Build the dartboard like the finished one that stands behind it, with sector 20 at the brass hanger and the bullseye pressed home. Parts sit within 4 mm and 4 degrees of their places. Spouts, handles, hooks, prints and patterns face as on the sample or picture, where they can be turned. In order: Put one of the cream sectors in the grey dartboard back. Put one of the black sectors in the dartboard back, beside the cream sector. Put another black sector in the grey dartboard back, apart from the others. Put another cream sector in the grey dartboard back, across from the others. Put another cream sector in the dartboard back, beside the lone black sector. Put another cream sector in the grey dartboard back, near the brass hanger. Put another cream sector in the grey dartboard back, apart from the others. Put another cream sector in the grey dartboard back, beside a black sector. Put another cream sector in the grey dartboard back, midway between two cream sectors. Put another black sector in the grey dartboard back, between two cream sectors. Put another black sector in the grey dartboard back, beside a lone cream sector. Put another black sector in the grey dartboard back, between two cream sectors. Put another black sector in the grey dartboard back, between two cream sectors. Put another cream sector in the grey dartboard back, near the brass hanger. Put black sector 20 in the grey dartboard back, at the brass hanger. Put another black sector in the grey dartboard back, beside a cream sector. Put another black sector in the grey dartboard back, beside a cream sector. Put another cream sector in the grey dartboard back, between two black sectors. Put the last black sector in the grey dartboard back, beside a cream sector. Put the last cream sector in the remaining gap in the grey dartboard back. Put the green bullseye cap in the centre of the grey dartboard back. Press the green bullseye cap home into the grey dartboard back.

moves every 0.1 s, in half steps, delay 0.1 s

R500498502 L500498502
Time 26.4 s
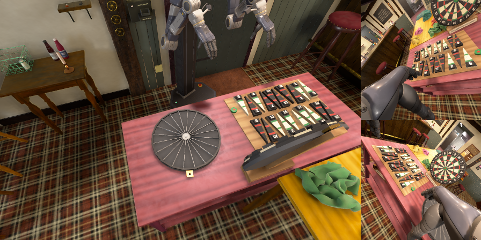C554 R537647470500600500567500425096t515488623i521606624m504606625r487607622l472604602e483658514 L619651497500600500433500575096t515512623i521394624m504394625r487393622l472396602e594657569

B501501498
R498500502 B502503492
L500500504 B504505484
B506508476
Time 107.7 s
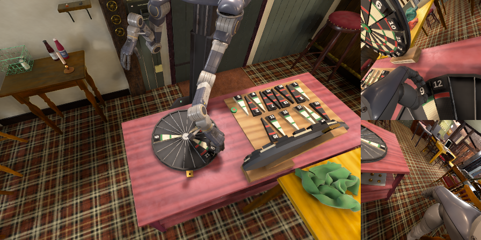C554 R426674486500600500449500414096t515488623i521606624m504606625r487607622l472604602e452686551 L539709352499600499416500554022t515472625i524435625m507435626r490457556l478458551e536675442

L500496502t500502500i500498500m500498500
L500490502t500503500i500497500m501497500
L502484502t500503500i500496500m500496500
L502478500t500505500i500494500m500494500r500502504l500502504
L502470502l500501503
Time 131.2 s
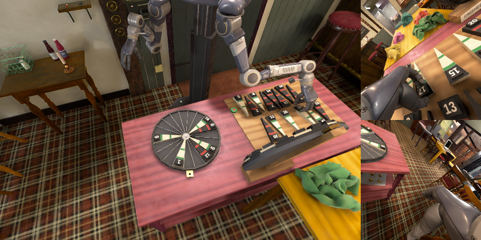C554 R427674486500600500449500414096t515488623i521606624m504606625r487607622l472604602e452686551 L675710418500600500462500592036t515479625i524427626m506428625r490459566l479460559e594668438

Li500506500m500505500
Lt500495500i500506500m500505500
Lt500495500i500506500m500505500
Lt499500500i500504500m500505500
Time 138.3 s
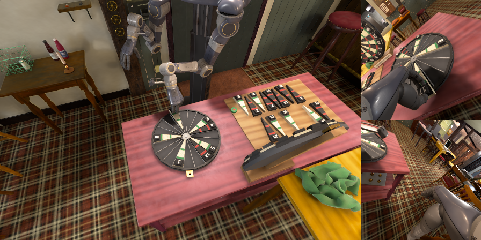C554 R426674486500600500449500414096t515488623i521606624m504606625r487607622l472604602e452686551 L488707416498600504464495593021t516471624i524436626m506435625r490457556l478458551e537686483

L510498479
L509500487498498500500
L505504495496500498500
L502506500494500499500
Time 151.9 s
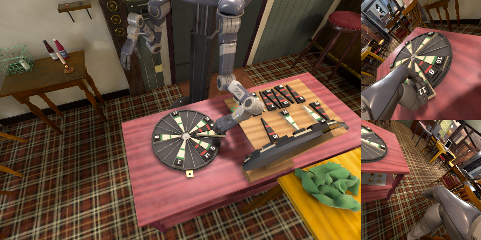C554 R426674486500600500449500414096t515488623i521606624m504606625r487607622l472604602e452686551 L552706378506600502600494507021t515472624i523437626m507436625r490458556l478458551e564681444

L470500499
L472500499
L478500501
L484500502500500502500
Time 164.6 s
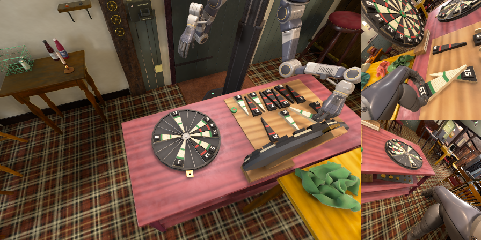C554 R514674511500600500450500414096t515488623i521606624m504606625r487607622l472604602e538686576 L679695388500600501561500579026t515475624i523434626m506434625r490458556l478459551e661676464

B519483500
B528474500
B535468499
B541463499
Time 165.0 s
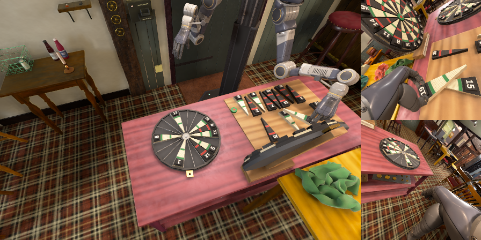C554 R499674507500600500450500414096t515488623i521606624m504606625r487607622l472604602e524686572 L664694383500600500561500579026t515475624i523434626m506434625r490458556l478459551e646676459

B544460499
B544459500
B543461500
B540464500
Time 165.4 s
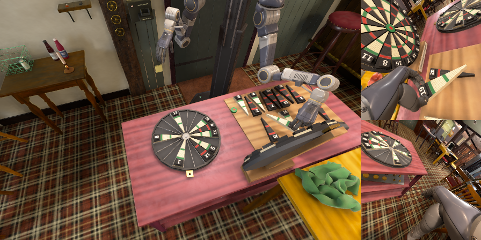C554 R476674499500600500449500414096t515488623i521606624m504606625r487607622l472604602e504685566 L641695376500600501561500579026t515475624i523434626m506434625r490458556l478459551e627676453

B534469499
Lt501478494r500499500 B526475499
B518483500
B509492500
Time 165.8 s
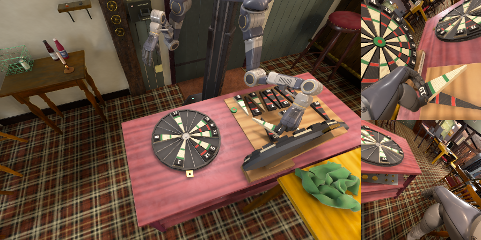C554 R456675494500600500449500414096t515488623i521606624m504606625r487607622l472604602e482686559 L621694370500600501561499579026t515475624i523434626m506434625r490457556l478459551e605676446

hold
hold
hold
hold
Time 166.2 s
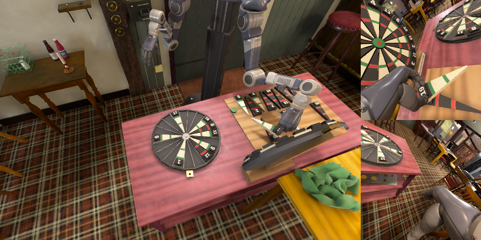C554 R457674494500600500449500414096t515488623i521606624m504606625r487607622l472604602e482686559 L622695370500600500561500579026t514475624i523434626m506434625r490457556l478459551e604676446

hold
hold
hold
hold
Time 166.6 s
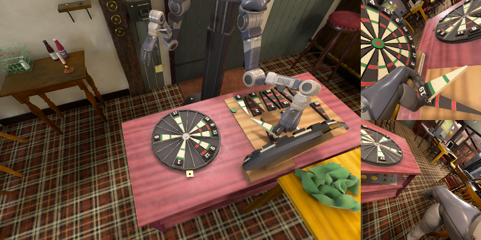C554 R456674494500600500449500414096t515488623i521606624m504606625r487607622l472604602e481685559 L621695370500600501561500579026t514475624i523434626m506434625r490457556l478459551e604676446

L498498502500498500500
L492498501500496500500
L484498500498492500500
L478498501498486500500
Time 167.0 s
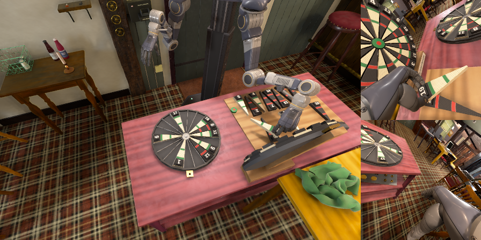C554 R456674494500600500449500414096t515488623i521606624m504606625r487607622l472604602e481686559 L620695369500600500559500580026t514475624i523434626m506434625r490457556l478459551e603676446

L472498501500480500500
L464500502500476500500
L454500503500472500500
L448498504500466500500
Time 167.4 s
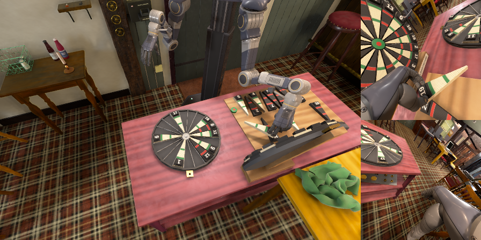C554 R456674494500600500449500414096t515488623i521606624m504606625r487607622l472604602e481686559 L612695369500600500545500589026t514475624i523434626m506434625r490457556l478459551e599679450

L446498506500464500500
L445498510500466500500
R500500502 L445498512500466500500
L443498515500466500500
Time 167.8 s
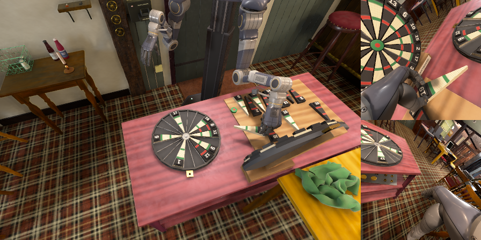C554 R456674494500600500449500414096t515488623i521606624m504606625r487607622l472604602e481686559 L600695371500600500520500598026t514475624i523434626m506434625r490457556l478459551e592684457

L442498519500466500500
L442498521500466500500
L440498525500466500500t503478493
L439500527500464502500
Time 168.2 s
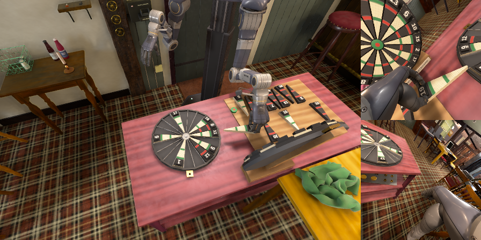C554 R456674494500600500449500414096t515488623i521606624m504606625r487607622l472604602e481686559 L587694375500600500494500600026t514475624i523434626m506434625r490457556l478459551e587686464

L439500531500464502500
L439498533500466500500
L438500535500466500500
L436500538502464500500
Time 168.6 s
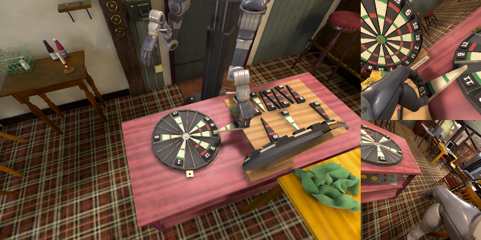C554 R456674494500600500449500414096t515488623i521606624m504606625r487607622l472604602e481686559 L571694383500600499464501593026t515475624i523434626m506434625r490457556l478459551e583687469

L434498542502464502500
L433498544500466502500
L433500548500466500500
L435498548500466500500
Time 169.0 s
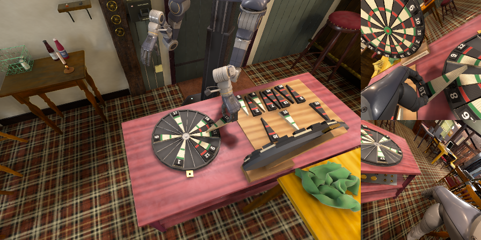C554 R456674494500600500449500414096t515488623i521606624m504606625r487607622l472604602e481686559 L556694393500600499440501580026t515475624i523434626m506434625r490457556l478459551e578686469

L445498543502470502500
L456500535502476502500
L459500531500480500500e459492507
L458498533500478500500e431488532
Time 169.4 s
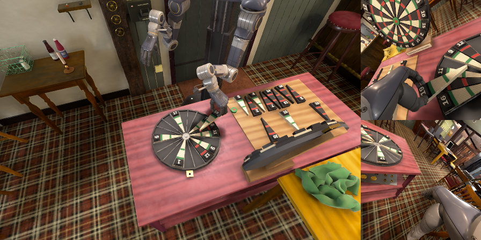C554 R456674494500600500449500414096t515488623i521606624m504606625r487607622l472604602e481686559 L545694401500600499425500566026t515475624i523434626m506434625r490457556l478459551e570685468

L452498540502476502500e417480550
L449500542502476500500e416474556
L443502549500472500500e414464560
L436504556500468500500e413454563
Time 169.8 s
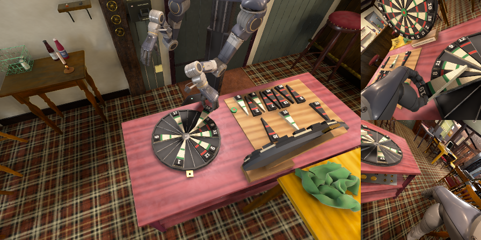C554 R456674494500600500449500414096t515488623i521606624m504606625r487607622l472604602e481686559 L535694409500600500415500553026t515475624i523434626m506434625r490457556l478459551e557681477

L438508556502470500500e424450555
L445514549504474500500e440452541
L456518539502478500500e459462527
L467518528502484500500e472472515
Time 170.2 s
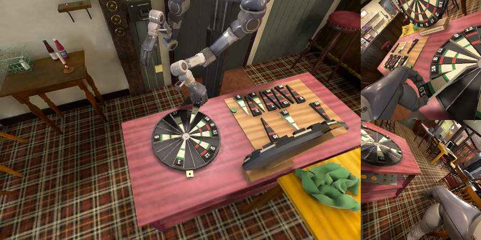C554 R456674494500600500449500414096t515488623i521606624m504606625r487607622l472604602e481686559 L522697421500600501405500533026t515475624i523434626m506434625r490457556l478459551e540671489

L480514518502490500500e481480508
L489512511502494500500e487486506
L497508506502496500500e491488505
L500502502e491490505
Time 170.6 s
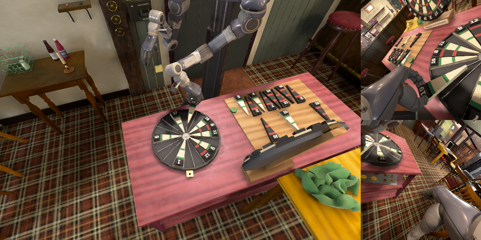C554 R456674494500600500449500414096t515488623i521606624m504606625r487607622l472604602e482686559 L517700425501600503403500525026t515475624i523434626m506434625r490457556l478459551e535665492

Le494494503
hold
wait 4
L506500499
hold
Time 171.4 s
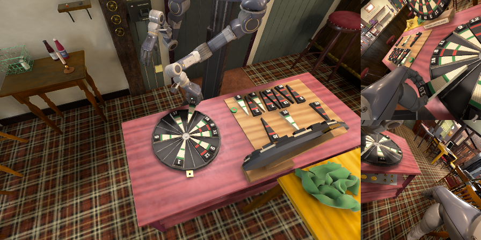C554 R456674494500600500449500414096t515488623i521606624m504606625r487607622l472604602e481686559 L517701425501600503403500525026t515475624i523434626m506434625r490457556l478459551e535665493

hold
hold
L504506500
L506514497500500498500e496494502
L506520497e492492503
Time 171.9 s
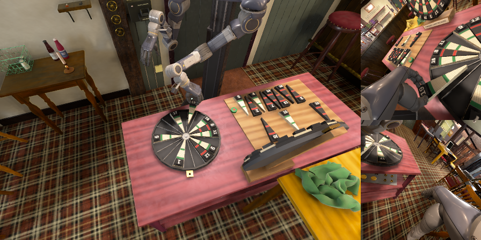C554 R456674494500600500449500414096t515488623i521606624m504606625r487607622l472604602e482686559 L518702424501600503403500525026t515475624i523434626m506434625r490457556l478459551e535665493

L502520496e494492501
L499516488e491490493
L496512482e486486487
L495506474e482480482
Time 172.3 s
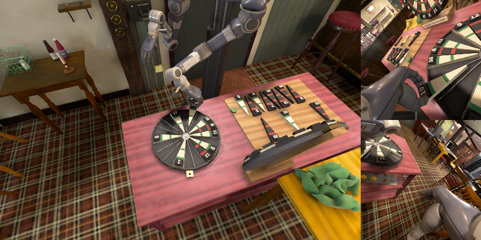C554 R456674494500600500449500414096t515488623i521606624m504606625r487607622l472604602e482686559 L518706422502600503403501525026t515475624i523434626m506434625r490457556l478459551e534663493

L497502470e483480476
L495500470
L495500474
L498498480
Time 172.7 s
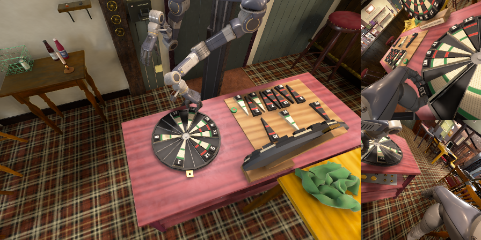C554 R456674494500600500449500414096t515488623i521606624m504606625r487607622l472604602e482686559 L516707415502600503403501525026t515475624i523434626m506434625r490457556l478459551e530659487

L500500486
L501504494496500502500
L502506500494500503500
L502506504492500501500
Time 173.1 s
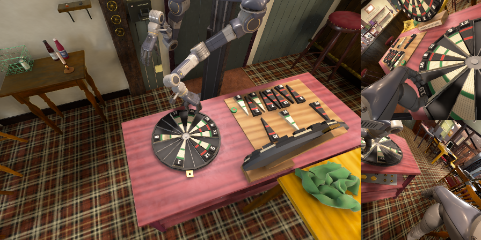C554 R456674494500600500449500414096t515488623i521606624m504606625r487607622l472604602e482686559 L515707413501600502403501525026t515475624i523434626m506434625r490457556l478459551e530659486

L504508504492500501500
L504506504
L504504504
L504502502498500500500
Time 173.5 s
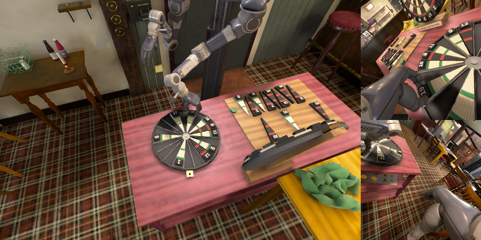C554 R456674494500600500449500414096t515488623i521606624m504606625r487607622l472604602e482686559 L515709413500600497403501525026t515475624i523434626m506434625r490457556l478459551e531661488

Li498513496m500509497
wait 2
Lt501489497i500506498m500504498
L502498502t500499500i501500500m499500500
L502496502t500501500i500498500m500498500
Lt500502500i500497500m500497500
